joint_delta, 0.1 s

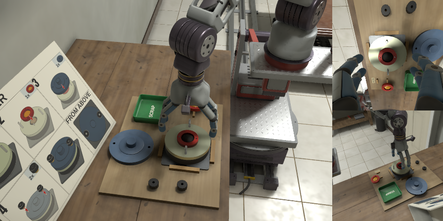R joints 33 33 96 0 52 57, 785 -319 112, -1 0 -100, -1 -100 0, 111, tips 19 -63 147, 18 64 147, -18 63 147, -18 -62 147. Torso joints 351. Base. Camera 1399 -283 720, -73 -11 -67, -15 99 0

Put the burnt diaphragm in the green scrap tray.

R500503502500495500484t500507500i500489500m500489500r500510500 B500500500
